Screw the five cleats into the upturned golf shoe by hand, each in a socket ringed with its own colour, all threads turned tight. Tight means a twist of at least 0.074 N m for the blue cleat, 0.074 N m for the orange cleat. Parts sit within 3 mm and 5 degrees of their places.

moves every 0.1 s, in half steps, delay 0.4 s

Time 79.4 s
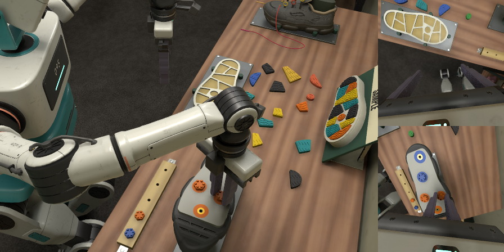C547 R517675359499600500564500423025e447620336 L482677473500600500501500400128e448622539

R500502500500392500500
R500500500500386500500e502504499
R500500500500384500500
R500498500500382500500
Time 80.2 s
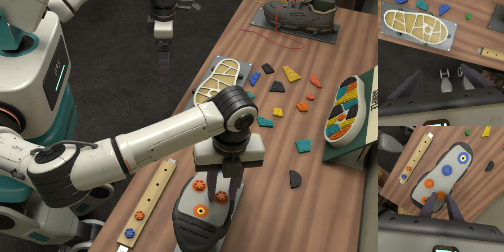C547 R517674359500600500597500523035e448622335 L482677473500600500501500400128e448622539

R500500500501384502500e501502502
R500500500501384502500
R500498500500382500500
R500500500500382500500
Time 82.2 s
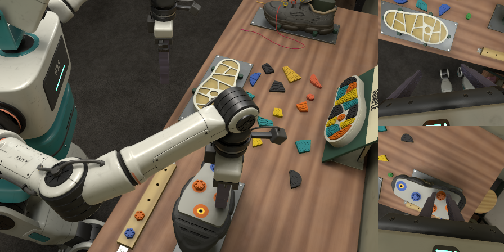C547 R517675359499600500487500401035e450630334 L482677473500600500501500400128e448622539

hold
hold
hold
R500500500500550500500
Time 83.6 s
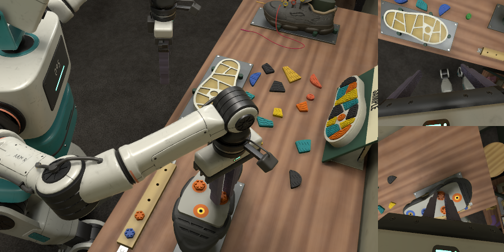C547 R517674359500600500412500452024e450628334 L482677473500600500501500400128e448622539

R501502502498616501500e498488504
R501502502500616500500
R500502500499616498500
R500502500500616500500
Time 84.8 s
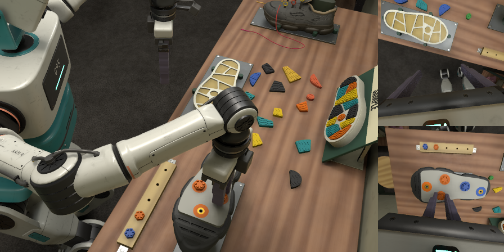C547 R517675359500600500557500582024e448624334 L482677473500600500501500400128e448622539

R500502500498616501500
R500502500500614500500
R500502500500604500511
R500502500498566501500
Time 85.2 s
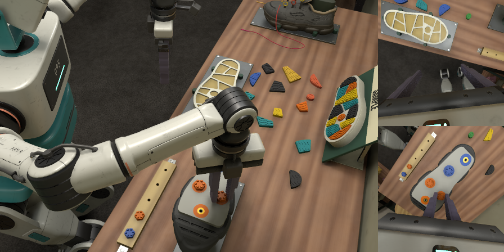C547 R517675359500600500600500507024e448622335 L482677473500600500501500400128e448622539

R500502500501526502500
R500500500500504500500
R500498500500490500500
R500498500500450500500
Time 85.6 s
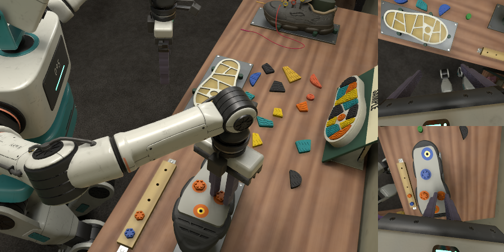C547 R517675359500600500571500430024e447620335 L482677473500600500501500400128e448622539

R502500499500408500500
R500502500500390500500
R500500500500386500500
R500500500500384500500e502504499
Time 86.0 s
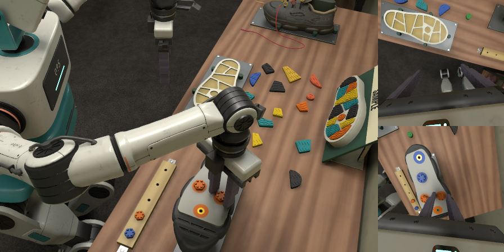C547 R517675359500600500565500424035e447620336 L482677473500600500501500400128e448622539

R499500498500382500500
R500500500500382500500
R500500500500384500500
R500500500500384500500
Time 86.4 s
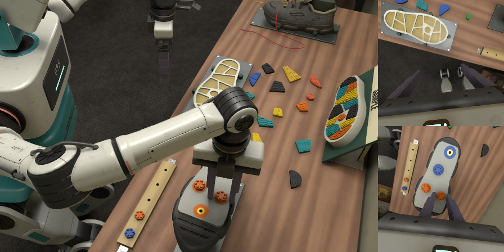C547 R517675359500600500600500491035e448622335 L482677473500600500501500400128e448622539

R500500500500384500500
R500502500501384502500
R500500500501384502500e504502502
R501500502500382500500
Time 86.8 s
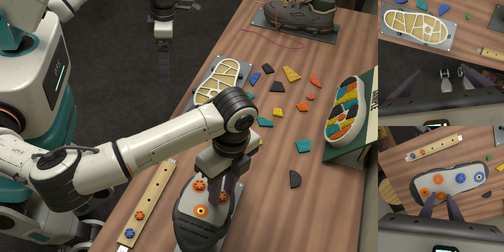C547 R517675359500600500569500572035e448624334 L482677473500600500501500400128e448622539

R501500502502382499500
R500500500500384500500
R499500498500384500500
R500500500500384500500
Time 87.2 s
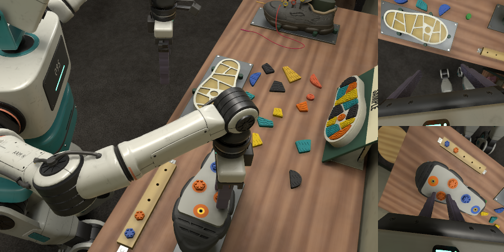C547 R517675359499600500488500599035e449626334 L482677473500600500501500400128e448622539

R500500500500384500500
R500500500501384502500e501500502
R500500500501384502500
R500500500500384500500
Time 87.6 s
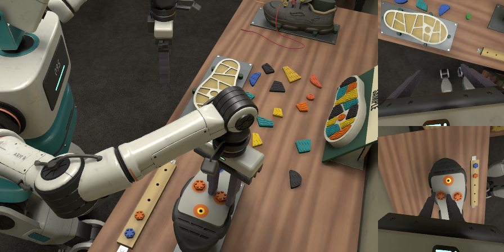C547 R517675359500600500415500552035e449627334 L482677473500600500501500400128e448622539

R500500500500382500500
R500500500500382500500
R500500500500384500500
R499500498500384500500
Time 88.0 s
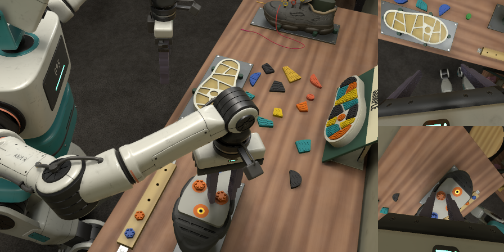C547 R517675359499600500406499467035e450628334 L482677473500600500501500400128e448622539

R500500500500392500481e500500500
R500502500500432500500
hold
hold
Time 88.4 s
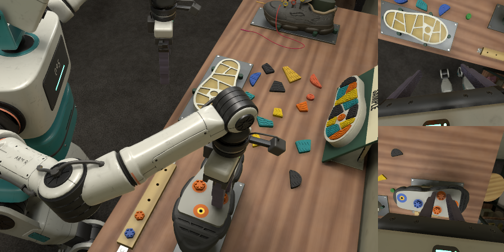C547 R517675359500600500457500410035e450630333 L482677473500600500501500400128e448622539

hold
hold
hold
R500500500500500500490
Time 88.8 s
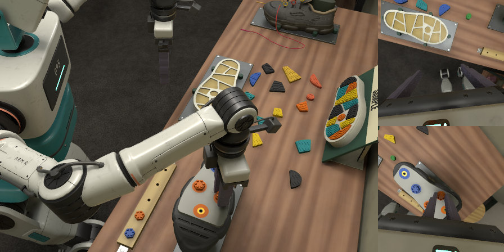C547 R517675359500600500518500402024e450630333 L482677473500600500501500400128e448622539

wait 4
R500500500500548500500
R500500500500598500500
R500500500500616500500
R500500500500616500500
R500500500500616500500e499490503
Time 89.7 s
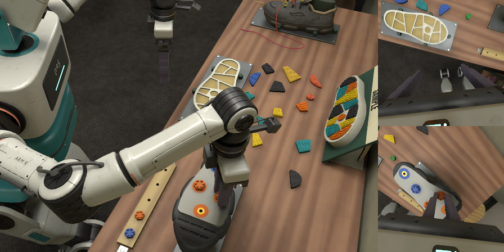C547 R517675359500600500513500401024e450630333 L482677473500600500501500400128e448622539

R500500500500616500500
R500500500500616500500
R500500500500616500500
R500500500500616500500
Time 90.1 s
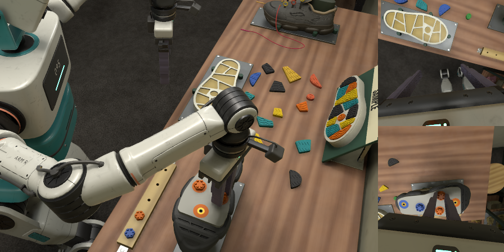C547 R517675359500600500441500419024e450630333 L482677473500600500501500400128e448622539

R500500500500616500500e497488502
R500500500500618500500
R500500500498618501500
R500500500498616501500
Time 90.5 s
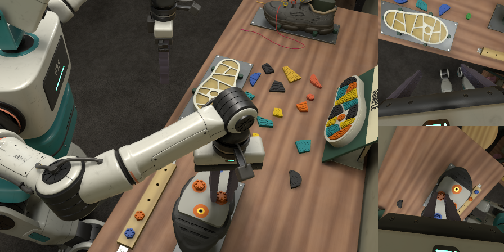C547 R517675359500600500400500506024e450628333 L482677473500600500501500400128e448622539

R500500500500616500500
R500500500500616500500
R500500500500616500500
R500500500499616498500e497486502
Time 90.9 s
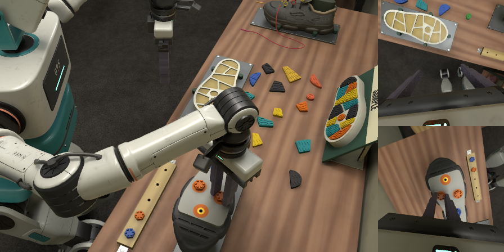C547 R517675359499600500442500581024e449626334 L482677473500600500501500400128e448622539

R500500500498616501500
R500500500498616501500
R500500500500616500500
R500500500500616500500
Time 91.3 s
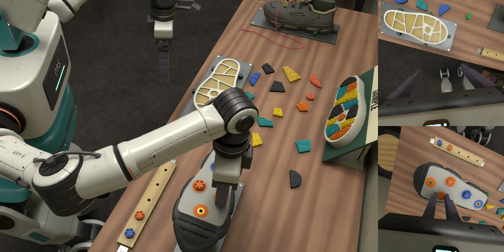C547 R517675359500600500526500596024e449626334 L482677473500600500501500400128e448622539

R500500500498618501500
R500500500498618501500e496486505
R500500500500616500500
R500500500500614500500
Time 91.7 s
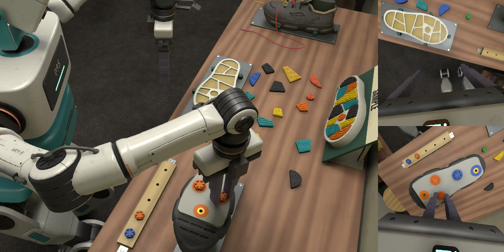C547 R517675359500600500591500540024e448623334 L482677473500600500501500400128e448622539

R500500500498604501511
R500500500498566501500
R500500500500526500500
R500500500500504500500
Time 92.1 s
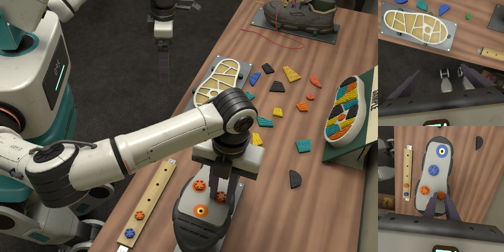C547 R517675359500600500593500464024e447621335 L482677473500600500501500400128e448622539

R500500500500490500500
R501500502500452500500
R500500500500414500500
R499500498500396500500
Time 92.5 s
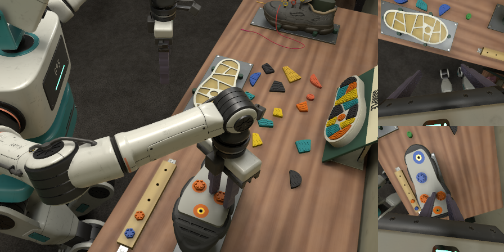C547 R517675359500600500563500423035e447620335 L482677473500600500501500400128e448622539

R500500500501392502500e504504502
R500500500500390500500
R500500500500390500500
R500502500500390500500
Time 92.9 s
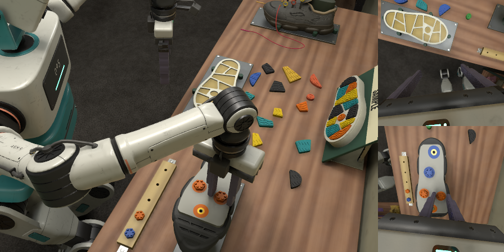C547 R517675359500600500591500458035e447621335 L482677473500600500501500400128e448622539

R500502500500390500500
R500500500500390500500
R500500500500390500500
R500500500500390500500
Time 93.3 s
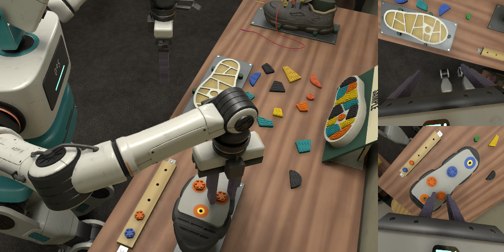C547 R517675359499600500592501539035e448623335 L482677473500600500501500400128e448622539

R500500500500390500500e499502498
R500500500500392500500
R500498500501392502500
R500500500501390502500
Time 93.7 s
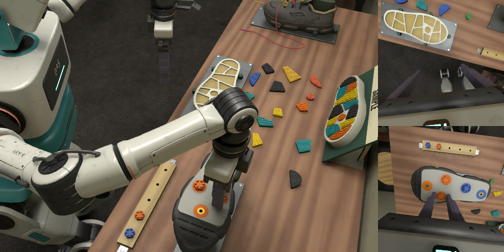C547 R517675359500600500532501595035e449625334 L482677473500600500501500400128e448622539

R500502500500390500500
R500500500500390500500
R500500500500390500500
R500500500501390502500e501500502
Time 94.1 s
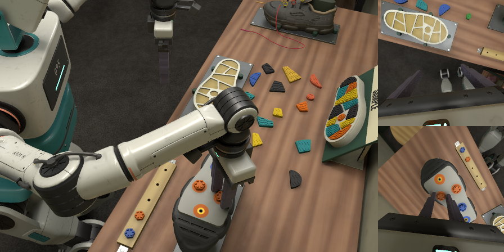C547 R517675359499600500461500592035e449626334 L482677473500600500501500400128e448622539

R502500499501398502481
R501498502502438499500
R500500500500478500500
hold
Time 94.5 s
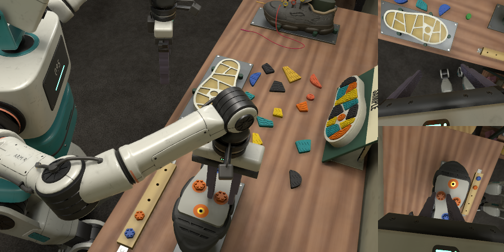C547 R517675359500600499402500522035e450628334 L482677473500600500501500400128e448622539

R500500500
hold
hold
hold
